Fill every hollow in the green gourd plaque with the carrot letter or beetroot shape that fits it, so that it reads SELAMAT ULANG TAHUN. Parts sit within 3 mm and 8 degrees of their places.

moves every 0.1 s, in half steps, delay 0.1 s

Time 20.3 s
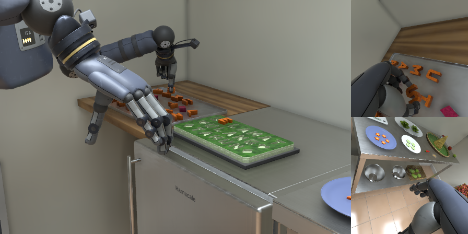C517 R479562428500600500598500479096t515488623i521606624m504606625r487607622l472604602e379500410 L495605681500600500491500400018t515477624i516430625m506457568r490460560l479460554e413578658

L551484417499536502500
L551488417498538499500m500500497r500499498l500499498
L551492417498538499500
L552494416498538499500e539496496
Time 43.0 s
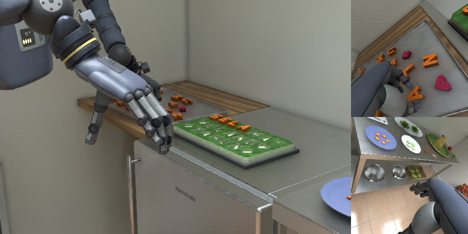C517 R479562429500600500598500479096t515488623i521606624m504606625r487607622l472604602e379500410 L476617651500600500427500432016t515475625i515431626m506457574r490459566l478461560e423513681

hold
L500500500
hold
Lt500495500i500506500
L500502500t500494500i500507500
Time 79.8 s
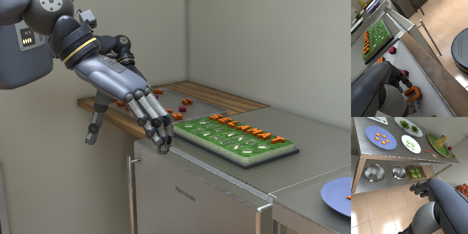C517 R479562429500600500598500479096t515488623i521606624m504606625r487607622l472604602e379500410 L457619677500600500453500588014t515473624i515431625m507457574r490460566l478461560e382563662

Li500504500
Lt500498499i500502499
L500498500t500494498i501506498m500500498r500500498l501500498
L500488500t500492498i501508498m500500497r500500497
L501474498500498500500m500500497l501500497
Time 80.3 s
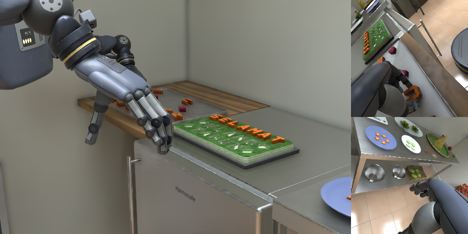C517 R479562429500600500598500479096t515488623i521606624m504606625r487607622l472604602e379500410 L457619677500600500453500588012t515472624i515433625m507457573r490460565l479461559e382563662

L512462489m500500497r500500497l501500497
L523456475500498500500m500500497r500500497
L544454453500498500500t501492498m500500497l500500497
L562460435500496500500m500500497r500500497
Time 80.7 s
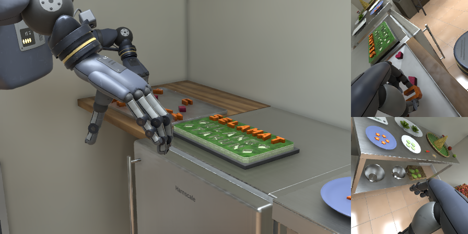C517 R479562429500600500598500479096t515488623i521606624m504606625r487607622l472604602e379500410 L461610674500600500452500588012t515472624i515433625m507457569r491460562l480461556e382562663

L574468424
L577474421497496500500t501493498m500500497r499500497l500499498e547498518
L577480421
L577484421500496500500
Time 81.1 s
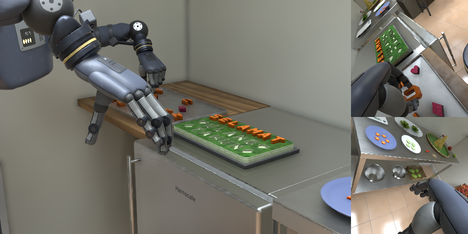C517 R479562429500600500598500479096t515488623i521606624m504606625r487607622l472604602e379500410 L477604658499600499449500586012t515471624i515433625m507457566r490460559l479460553e390562666

L577488421m500499498r500499499l500499499
L577492421500496497500
L578494419
L578496419498496499500m500499499r500499499l500499499
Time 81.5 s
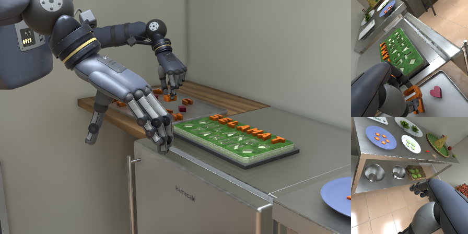C517 R479562429500600500598500479096t515488623i521606624m504606625r487607622l472604602e379500410 L494601640499600500447500585012t515471624i515433625m507456564r490459557l478459552e404561670

L578500419
L577506421498496499500
L577512421r500499499
L574520424500496497500
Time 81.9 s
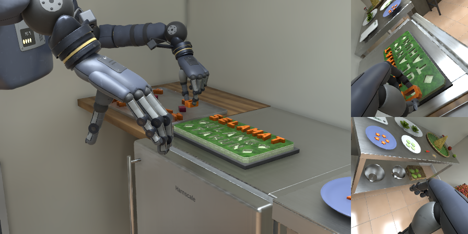C517 R479562429500600500598500479096t515488623i521606624m504606625r487607622l472604602e379500410 L511602623499600500445500584012t515471624i515433625m507455563r490458556l478458551e424558672

L565528434
L550534446498498499500
L528530469
L510520488
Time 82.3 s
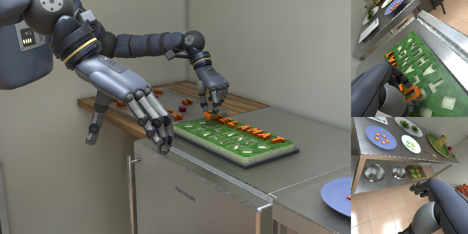C517 R479562428500600500598500479096t515488623i521606624m504606625r487607622l472604602e379500410 L523608610499600500444500583012t515471624i515433625m507455563r490458556l478458551e439564663

L501508498
hold
hold
hold
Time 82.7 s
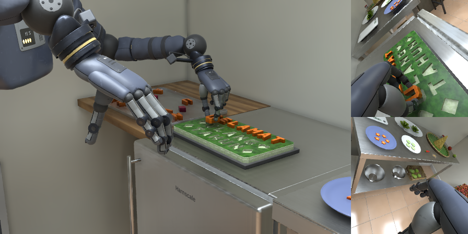C517 R479562429500600500598500479096t515488623i521606624m504606625r487607622l472604602e379500410 L524610610500600499444500583012t515471624i515433625m507455563r490458556l478458551e440566662

L500508503
L499514504500502500500
L497516503
L497512500
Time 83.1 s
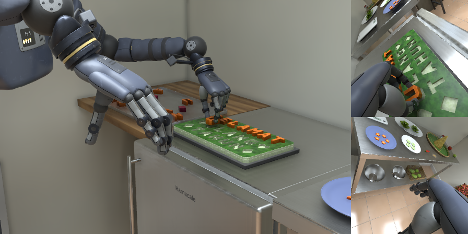C517 R479562429500600500598500479096t515488623i521606624m504606625r487607622l472604602e379500410 L524612610500600499445500583012t515471624i515433625m507455563r490458556l478458551e440567661

L498512499
L500512500
L500508500
hold
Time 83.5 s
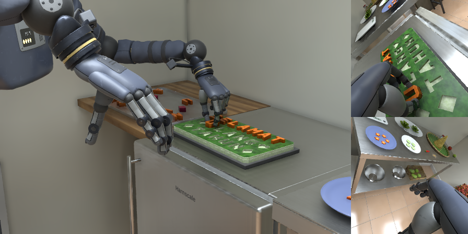C517 R479562428500600500598500479096t515488623i521606624m504606625r487607622l472604602e379500410 L524614610500600499445500583012t515471624i515433625m507455563r490458556l478458551e440568661

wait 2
L500500500t500496499i500504499
L500502500t500499500i500501500
Lt500502500i500498500
L500500500t500503500i500497500
L500496500
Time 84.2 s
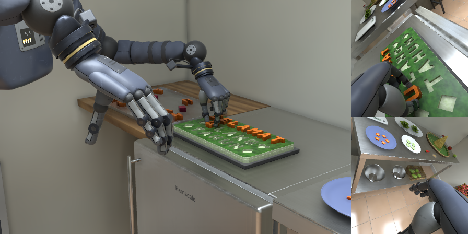C517 R479562429500600500598500479096t515488623i521606624m504606625r487607622l472604602e379500410 L524615610500600499445500583014t515473624i515432625m507455563r490458556l478458551e440568661

L500490500t500503500m500500501
L500478500m500501505r500502503l500500503
L498466506500498500500t500502500m500502507r500502506l500501503
L486466530500488500500m500502508l501502506
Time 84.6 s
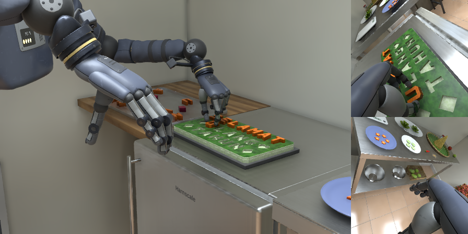C517 R479562429500600500598500479096t515488623i521606624m504606625r487607622l472604602e379500410 L524612610500600499445500583018t515476624i515429625m507455564r490458556l478458551e440567661

L473472561500478500500t500501500m500500506l501501503
L460480582499474502500m500500502r500500502l500500503e435458547
L457486592500474500500m499500502r500500502l500500502e424462541
L456492596500474500500m499500502r500500502e420474530
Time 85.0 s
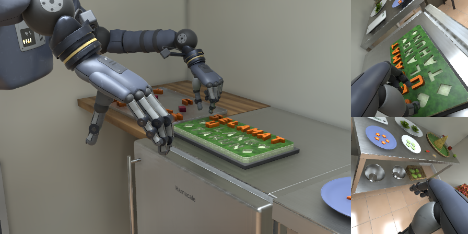C517 R479562428500600500598500479096t515488623i521606624m504606625r487607622l472604602e379500410 L519606622500600499434500575019t515477624i515429625m507457572r490460562l478460556e431560669

L458496598500474500500r500500502e419490516
L455498598502472501500r500500502l500500501e422506503
L454500599502472501500r500500502e426512495
L454502599502474501500
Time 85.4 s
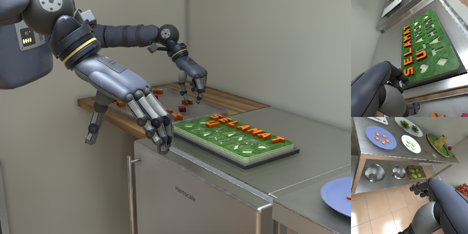C517 R479562428500600500598500479096t515488623i521606624m504606625r487607622l472604602e379500410 L509604642500600499420501560019t515477624i515429625m506457574r490460565l478460558e413557673

L456504599502474501500l501501501
L456506599500472503500
L455508598502472501500
L455508598502474501500
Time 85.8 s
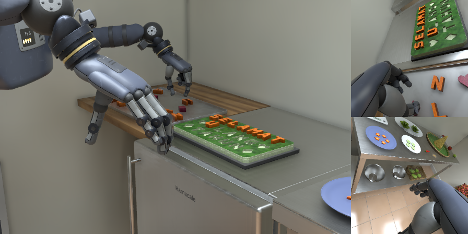C517 R479562429500600500598500479096t515488623i521606624m504606625r487607622l472604602e379500410 L499605664500600499409501543019t515477624i515429625m506457574r490460566l479461560e400560670

L455508598502474501500
L455510598500474500500
L456512596500474500500
L456514596502474501500
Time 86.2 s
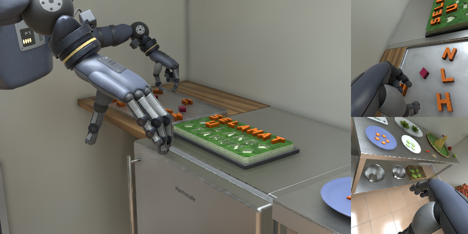C517 R479562429500600500598500479096t515488623i521606624m504606625r487607622l472604602e379500410 L489607685500600499403501524019t515477624i515429625m506457574r490460566l479461560e392562667

L459518593502472501500e488496498
L463522581502474501500e493496499
L470524567502478501500
L482522540502486501500
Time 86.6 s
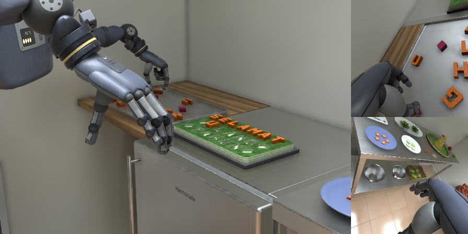C517 R479562429500600500598500479096t515488623i521606624m504606625r487607622l472604602e379500410 L479610705500600499400500504019t515477624i515429625m506457574r490460566l479461560e389562666

L494514516
L499508502
hold
L500500500
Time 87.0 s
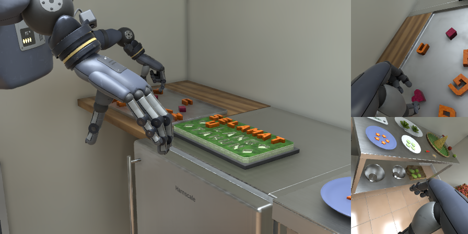C517 R479562429500600500598500479096t515488623i521606624m504606625r487607622l472604602e379500410 L477614710499600499400499498019t515477624i515429625m506457574r490460566l479461560e389562666

hold
L500502500t500502500i500499500
L501512498
L500522500i500499500
L500524500
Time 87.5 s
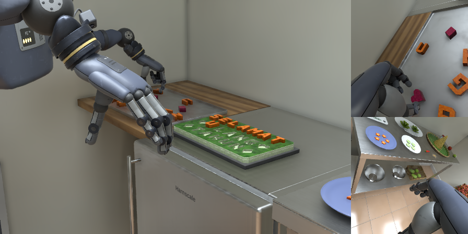C517 R479562429500600500598500479096t515488623i521606624m504606625r487607622l472604602e379500410 L477615710499600500400499498021t515478624i515428625m506457574r490460566l479461560e390563666

L500518500
L500510500
hold
hold
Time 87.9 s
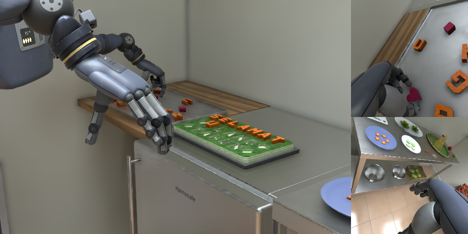C517 R479562429500600500598500479096t515488623i521606624m504606625r487607622l472604602e379500410 L477619710499600500400499498021t515479624i515427625m506457574r490460566l479461560e390564665

hold
L500502500t500495500i500504500
hold
Li500505500
Lt500497500i500505500
Lt500497500i500505500
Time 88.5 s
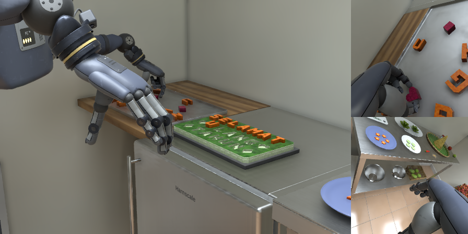C517 R479562429500600500598500479096t515488623i521606624m504606625r487607622l472604602e379500410 L477619710499600500400499498015t515474624i515431625m506457574r490460566l479461560e391564665

L500498500t500497500i500505500
L500486500i500503499
L500474497t501494498i501507498m500500497r500500497l500500498
L506464487500502500500t501493498
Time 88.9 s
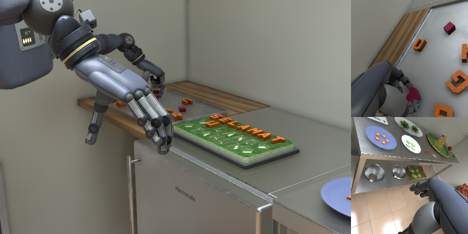C517 R479562429500600500598500479096t515488623i521606624m504606625r487607622l472604602e379500410 L477618710499600500400499498013t515474624i515433626m506457574r490460566l479461560e390564665

L513458472t501491498i501508498m500500497r500500497l501500497
L525458445500504500500m500500497r500500497
L534460422m500500497r500500497l501499497
L540468411500504500500i501508498m500500497r500500497
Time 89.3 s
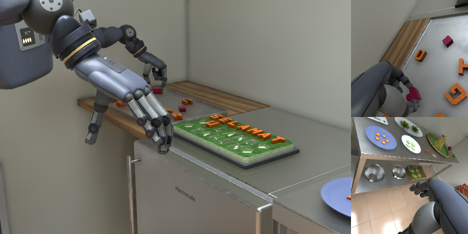C517 R479562429500600500598500479096t515488623i521606624m504606625r487607622l472604602e379500410 L480610704499600500400499499012t515473624i516434625m506457571r490460563l479461557e388562666

L540476408i501509498m500500497r500500497l500500498
L541480407498504499500m500500497r500500497l500500498e509498505
L543484405m500500497l500500498e516496508
L543488405500504500500
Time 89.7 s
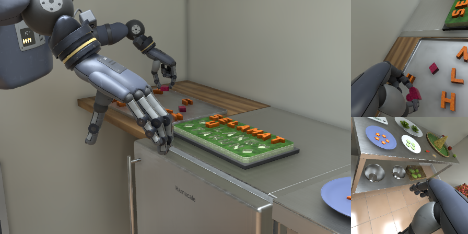C517 R479562429500600500598500479096t515488623i521606624m504606625r487607622l472604602e379500410 L489604684500600500400500502012t515473624i516434625m506456567r491460559l479460554e389562666

L543488405m500499498r499499499l500499498
L543492405498504499500
L543494405
L543496405500504500500m500499499r500499499l500499499
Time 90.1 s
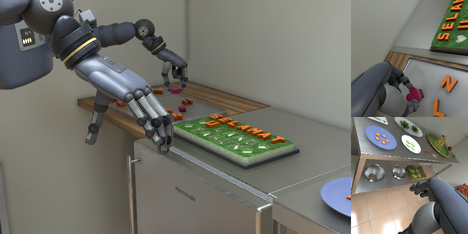C517 R479562429500600500598500479096t515488623i521606624m504606625r487607622l472604602e379500410 L499602663500600500400500504013t515473624i516434625m506456564r490460557l479459552e396562668

L543500405
L544504407498504499500
L543506405r500498499
L541510407498504499500
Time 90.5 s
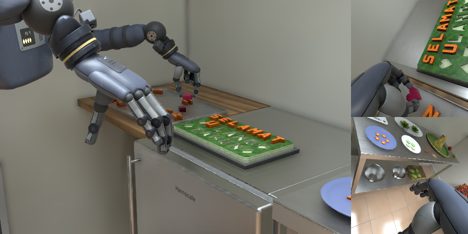C517 R479562429500600500598500479096t515488623i521606624m504606625r487607622l472604602e379500410 L508602643500600500400500507013t515473624i516434625m506455563r490459556l478458551e409562670

L539518410
L533528423500502500500
L526532441500502500500
L515528466
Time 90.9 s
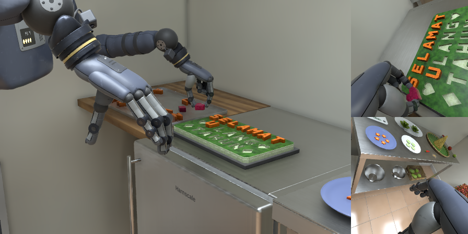C517 R479562429500600500598500479096t515488623i521606624m504606625r487607622l472604602e379500410 L517605624500600500400500509013t515473624i516434625m506455563r490457556l478458551e423566666

L506518487
L500508497
hold
hold
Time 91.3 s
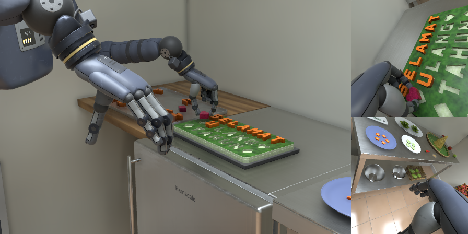C517 R479562429500600500598500479096t515488623i521606624m504606625r487607622l472604602e379500410 L519610620500600500400500509013t515473624i516434625m506455563r490457556l478458551e426570663

hold
L499512502
L496522502
L497524500
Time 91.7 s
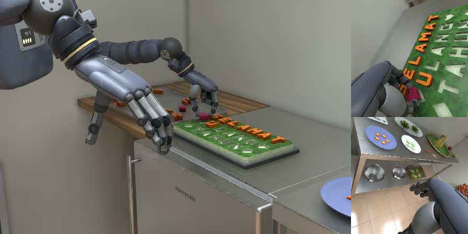C517 R479562428500600500598500479096t515488623i521606624m504606625r487607622l472604602e379500410 L519611620500600500400500510013t515473624i516434625m506455563r490457556l478458551e426570663

L500516500
hold
L500502500
hold
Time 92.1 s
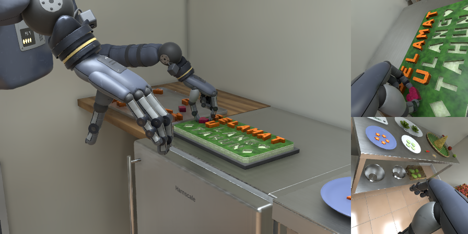C517 R479562428500600500598500479096t515488623i521606624m504606625r487607622l472604602e379500410 L519614620500600500400500510013t515473624i516434625m506455563r490457556l478458551e425572662

hold
Lt500493499i500506499
L500502500t500498500i500502500
Lt500501500i500499500
Lt500502500i500498500
L500498500t500503500i500496500
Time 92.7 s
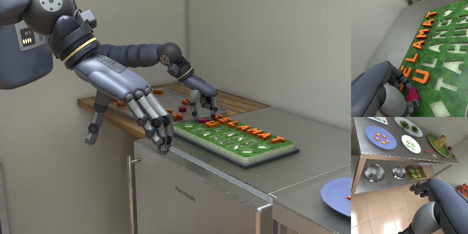C517 R479562429500600500598500479096t515488623i521606624m504606625r487607622l472604602e379500410 L519614620500600500400500509014t515474625i515434626m506455563r490457556l478458551e425572662

L502492501t500503500
L502478501i500497500m500500501r500500501l500500501
L496466505500502500500m500501505r500502504l500501503
L481464529500514500500m500500506r500501503l501503504
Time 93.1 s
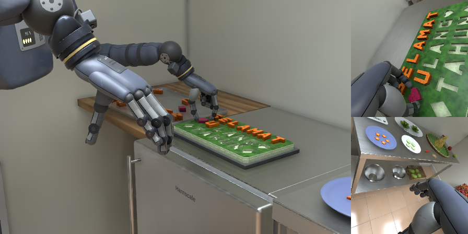C517 R479562429500600500598500479096t515488623i521606624m504606625r487607622l472604602e379500410 L519612620500600500400500509019t515477624i515430626m506455563r490457556l478458551e425571663

L465472554500528500500m500500506r500502506l500501504
L451482574499534502500m500500503r500501505l500501502e436428551
L445492584499534502500m500500502r500500504l500500502e425444537
L443500590500534500500m500500502r500500502e424464520
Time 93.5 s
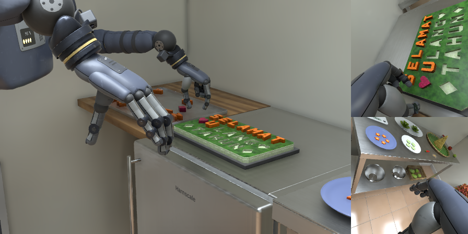C517 R479562429500600500598500479096t515488623i521606624m504606625r487607622l472604602e379500410 L512606630500600500403500526020t515477624i515429626m506455570r490459562l478460555e417559672

L443506590500534500500m500500502r500500502l501500502e430482506
L443512590500536500500m500500502
L445516587500536500500m500500502r500500502l500500502
L453524575500534500500l500500502
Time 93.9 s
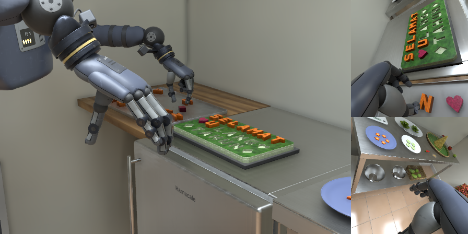C517 R479562428500600500598500479096t515488623i521606624m504606625r487607622l472604602e379500410 L500607649500600499413500550020t515477624i515429626m506456572r490459565l479461557e402554674

L461530559502530501500
L478524536502518501500m500501501
L493516515
L499508502m500501501
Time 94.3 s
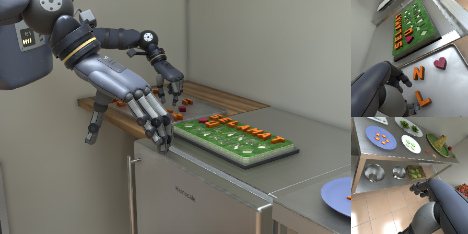C517 R479562429500600500598500479096t515488623i521606624m504606625r487607622l472604602e379500410 L491613662500600499425500566020t515477624i515429626m506456573r490459566l479461559e397555672

Lm500500501
hold
hold
L500508500t501504500i500496500
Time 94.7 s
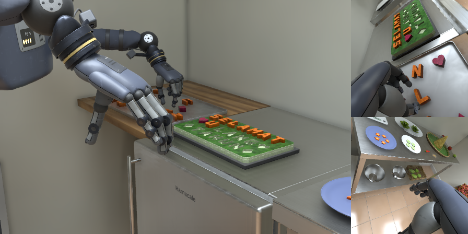C517 R479562429500600500598500479096t515488623i521606624m504606625r487607622l472604602e379500410 L491614662500600500425500566020t515477624i515429626m506457574r490459566l479461559e397556672

L500516500t501505500i500495500
L500518500t500505500
L500516500
L500516500
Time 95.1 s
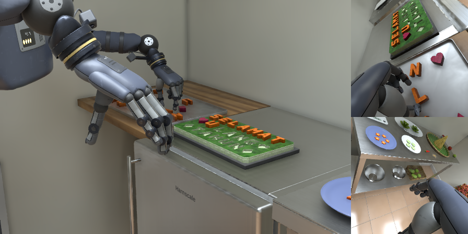C517 R479562429500600500598500479096t515488623i521606624m504606625r487607622l472604602e379500410 L491617662500600500425500566027t515482624i515424626m506457574r490459566l479461559e398557672

L500514500
hold
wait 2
L498502499t500493500i500506500
hold
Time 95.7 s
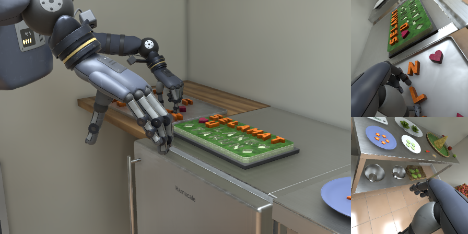C517 R479562429500600500598500479096t515488623i521606624m504606625r487607622l472604602e379500410 L491619662500600500425500566027t515483624i515424626m506457574r490459566l479461559e398557671

L500502500i500506500
Lt500495500i500506500
Lt500497499i500504499
L500498500t501493498i501508498m500500497r500500497l500500498
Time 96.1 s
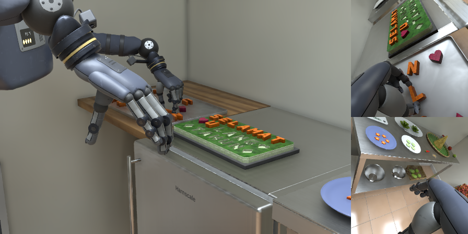C517 R479562429500600500598500479096t515488623i521606624m504606625r487607622l472604602e379500410 L491619662500600500425500566019t515477625i515429626m506457574r490459566l479461559e398558671

L500486500t501491498i501509498l501500497
L500474500500498500500i501509498m500500497
L504466495500486500500m500500497r500500497l501499498
L509462486500472500500m500500497l500500498
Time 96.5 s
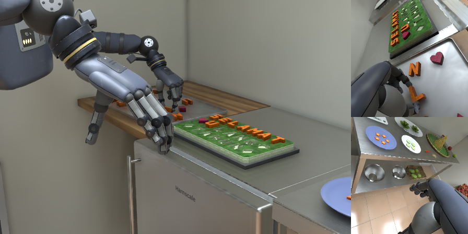C517 R479562429500600500598500479096t515488623i521606624m504606625r487607622l472604602e379500410 L491616662500600500425500566018t515477624i515430625m506456571r490459563l479461557e398557672

L520460467500464500500m500500497r500500497l500500498e491484505
L530460452500464500500t500491498m500500497r500500497l500500498
L537466443500464500500
L540474440500464500500m500500497r500499497l500499498
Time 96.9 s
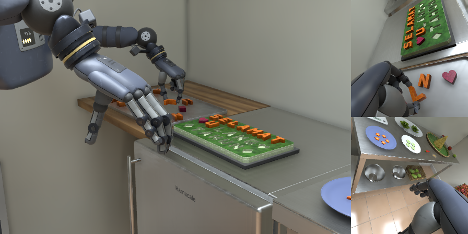C517 R479562429500600500598500479096t515488623i521606624m504606625r487607622l472604602e379500410 L495608656500600500411500547018t515477624i515430625m506456568r490460560l479460554e396554673

L540480437500464500500
L539482434500464500500m500500497l500499498
L539486434498464499500m500499498r499499498
L541488435498464499500
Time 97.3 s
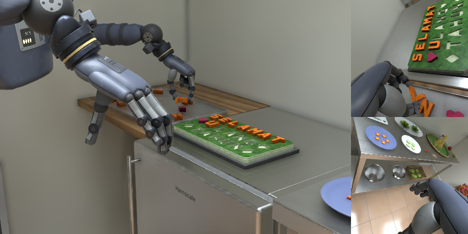C517 R479562429500600500598500479096t515488623i521606624m504606625r487607622l472604602e379500410 L504603642499600500402499522018t515477624i515430625m506456565r491459558l479459552e405554674

L543492437500464500500
L541494438500462500500
L540496437498462499500
L541500435498464499500
